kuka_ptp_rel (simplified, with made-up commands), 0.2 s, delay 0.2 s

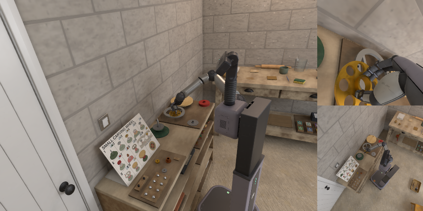R joints 123 25 49 102 -105 -64 102, 550 -70 141, 0 -1 -100, 92 -39 0, 27, tips 13 19 105, 20 58 106, 5 59 105, -8 35 47. Torso joints 785. Base. Camera -382 1022 976, 63 -62 -47, -73 -67 -11

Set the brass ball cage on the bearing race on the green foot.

PTP_REL {A1 -2.51, A2 -8.12, A3 3.08, A4 -11.52, A5 3.60, A6 -2.46, A7 -3.97}
GRIP(11.5)
SET_torso({t1 1.0})
